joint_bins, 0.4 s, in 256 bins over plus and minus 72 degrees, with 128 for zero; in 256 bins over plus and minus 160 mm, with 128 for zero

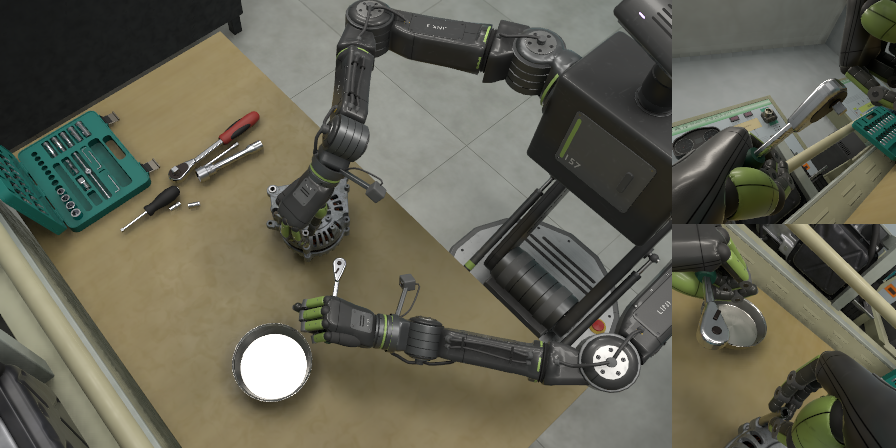R joints 88 60 -81 105 63 -71 47, 546 -284 899, 1 -1 -100, 100 -1 1, 2, tips 15 38 124, 24 55 125, 6 55 125, -10 40 59, -21 40 53. L joints 70 6 -86 61 98 20 -29, 663 -166 904, 63 -63 -46, -30 35 -89, 0, tips 24 -67 106, 21 -45 62, 6 -40 64, -10 -39 62, -18 -34 50. Torso joints 299. Camera 855 181 1968, -30 -37 -88, -76 65 -1

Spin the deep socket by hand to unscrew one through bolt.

125 128 134 103 182 139 27 0 129 126 129 128 129 129 128 129 129 128 128 128 127 129 126 128 128 128 128 129 128 127 0 128 128 128 128 128 128 128 128 128 128 128 128 128 128 128 127
